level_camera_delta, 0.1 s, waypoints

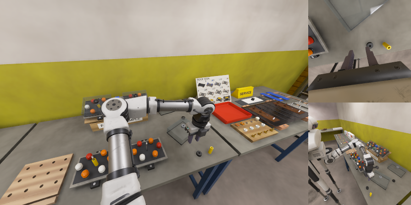R 215 471 367, 0 100 0, 96 0 29, 36. Base. Camera 583, 0 53 85, 100 0 0

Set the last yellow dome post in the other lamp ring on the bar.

R600520500500501500500 B500500500
